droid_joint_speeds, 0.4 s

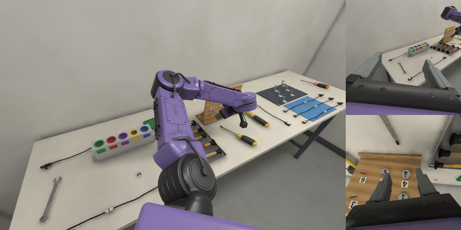R joints 123 58 -103 103 144 -94 -100, -67 -753 122, 25 -56 -79, 72 65 -23, 55. L joints 141 49 26 102 59 -68 68, 519 122 311, 9 -99 -7, -97 -7 -25, 94. Torso joints 717. Head -78 39. Camera 67 -84 624, 16 -76 -63, -98 -20 0

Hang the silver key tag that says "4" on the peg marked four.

[0.06, -0.01, -0.16, 0.07, 0.02, -0.16, 0.04, 0.41, 0.00, 0.00, 0.00, 0.00, 0.00, 0.00, 0.00, 0.00, 0.000, 0.00, 0.00]
